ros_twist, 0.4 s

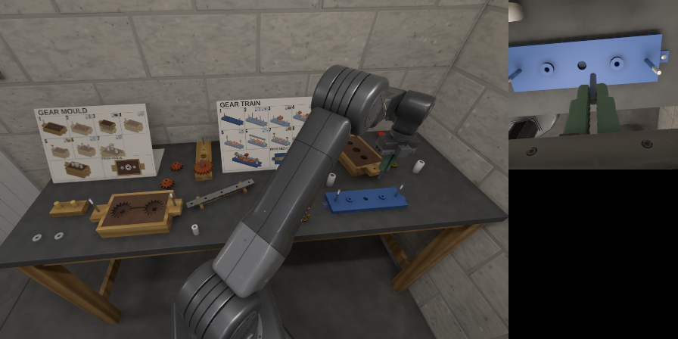R 347 -616 168, 0 1 -100, -17 -98 -1, 7. Base. Camera -90 -26 705, 70 -20 -69, -27 -96 0

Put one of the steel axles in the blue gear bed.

twist: {linear: {x: -0.051, y: -0.082, z: -0.160}, angular: {x: 0.00, y: 0.00, z: 0.00}}
gripper: {position: 0.000}
cmd_vel: {linear: {x: 0.000, y: 0.000}, angular: {z: 0.000}}
